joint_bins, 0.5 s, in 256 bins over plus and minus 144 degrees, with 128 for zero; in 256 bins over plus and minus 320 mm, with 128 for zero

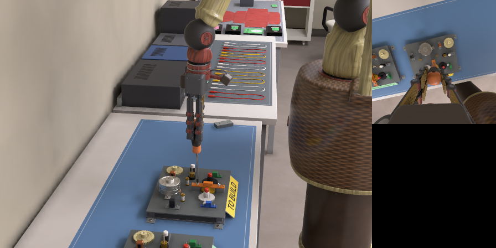R joints -44 23 24 105 -2 28 45, 409 358 220, 2 -1 -100, 2 -100 1, 31. Torso joints 434. Base. Camera -23 1661 847, 31 -86 -41, -94 -34 0

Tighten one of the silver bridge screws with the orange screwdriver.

128 128 129 127 127 129 185 39 128 128 128 128
